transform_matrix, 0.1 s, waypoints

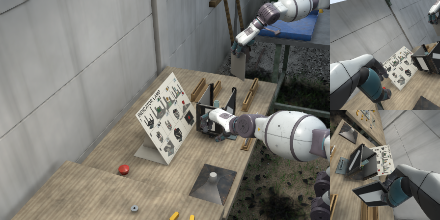R 612 -268 1098, 35 -21 -91, 57 82 3, 0, tips 22 47 152, 34 67 154, 9 66 154. L 529 409 1091, 38 -18 -91, -82 38 -42, 37, tips 22 -29 153, 34 -87 155, 9 -87 155. Base. Camera 170 1526 2029, 37 -73 -57, -91 -41 -6
right matrix: -0.741 0.574 0.349 0.612 0.536 0.818 -0.207 -0.268 -0.405 0.034 -0.914 1.098; gripper: 0.000; thumb: 0.022 0.047 0.152; index: 0.034 0.067 0.154; middle: 0.009 0.066 0.154
left matrix: -0.425 -0.823 0.378 0.529 -0.905 0.385 -0.180 0.409 0.003 -0.418 -0.908 1.091; gripper: 0.037; thumb: 0.022 -0.029 0.153; index: 0.034 -0.087 0.155; middle: 0.009 -0.087 0.155
base: 0.000 0.000 0.000

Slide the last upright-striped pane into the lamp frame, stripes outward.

right matrix: -0.910 0.080 0.406 0.642 0.086 0.996 -0.003 -0.154 -0.405 0.032 -0.914 1.136; thumb: 0.024 0.068 0.144; index: 0.032 0.058 0.150; middle: 0.008 0.054 0.148
left matrix: -0.425 -0.823 0.378 0.529 -0.905 0.385 -0.181 0.409 0.004 -0.419 -0.908 1.091; thumb: 0.021 -0.029 0.154
